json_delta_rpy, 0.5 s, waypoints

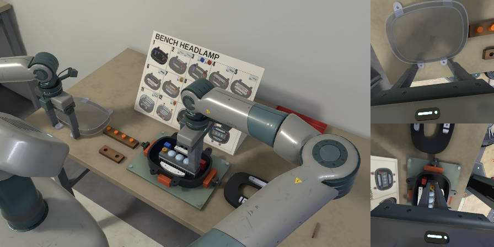R 501 -37 66, 0 0 -100, -99 -11 0, 14. L 365 431 14, 0 -1 -100, 10 -99 1, 98. Camera -15 -396 840, 57 44 -70, 63 -78 2

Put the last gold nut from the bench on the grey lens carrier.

{"right": {"position": {"x": 0.4, "y": 0.0, "z": -6.9}, "rotation": {"roll": 0.0, "pitch": 0.0, "yaw": -1.8}, "grip": 0.00}, "left": {"position": {"x": 0.3, "y": -0.2, "z": 0.5}, "rotation": {"roll": 0.0, "pitch": -0.2, "yaw": 0.0}, "grip": 0.68}}
